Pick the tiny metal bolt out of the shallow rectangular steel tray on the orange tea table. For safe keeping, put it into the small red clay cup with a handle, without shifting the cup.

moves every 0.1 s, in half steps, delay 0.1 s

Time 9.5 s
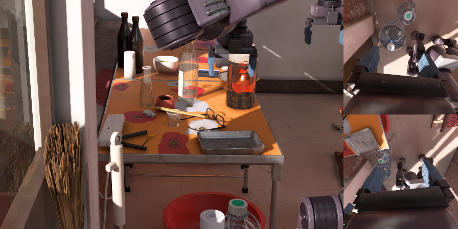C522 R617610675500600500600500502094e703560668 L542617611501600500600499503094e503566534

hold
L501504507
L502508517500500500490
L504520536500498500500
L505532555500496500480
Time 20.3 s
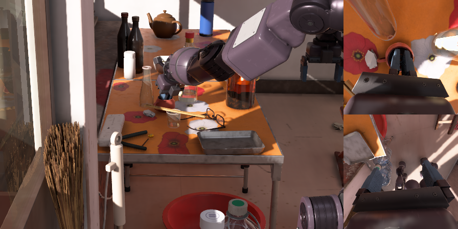C522 R617640675501600500600499502094e697625670 L496685753475585547588500547017e537620653

hold
hold
hold
L500498500
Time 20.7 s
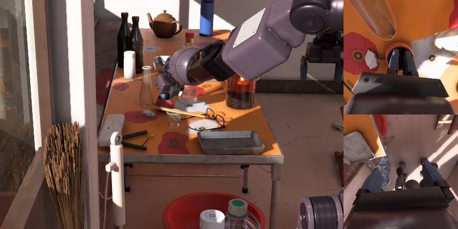C522 R617640675501600500600499502094e697625670 L496685753475585547588500547014e537620654

L500488500
L500476500
L501454498
L503436495496500498518
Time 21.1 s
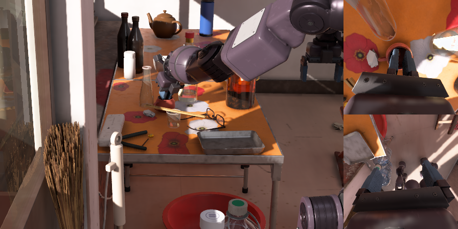C522 R617640675501600500600499502094e697625670 L496680753475585547588500547014e534620651

L508420484489500494500
L515412472482500491536
L521412464480500487500
L522418462478500486540
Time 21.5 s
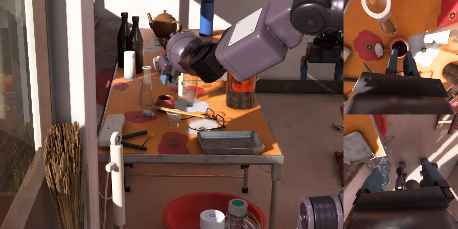C522 R617640675501600500600499502094e697625670 L499663748480590538588500547032e526618645

L519436467480500490500
L512454477486500493514
L507474486492500494500e488484498
L504486493496500495500e491488500
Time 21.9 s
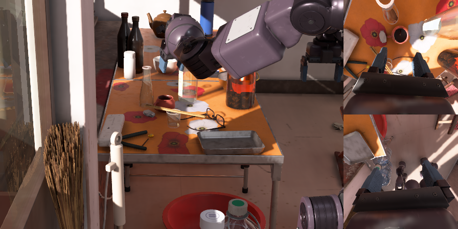C522 R617640675501600500600499502094e697625670 L502653742485595529588500547061e522614643

L502494496
L503500499498500499500
hold
hold
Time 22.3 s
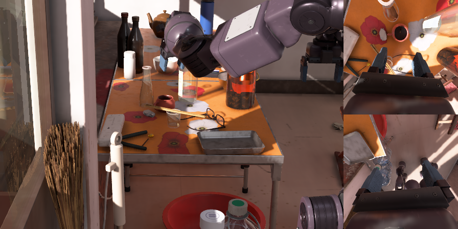C522 R617640675501600500600499502094e697625670 L502652742486595527588500547061e522614643

hold
hold
L500500500
hold
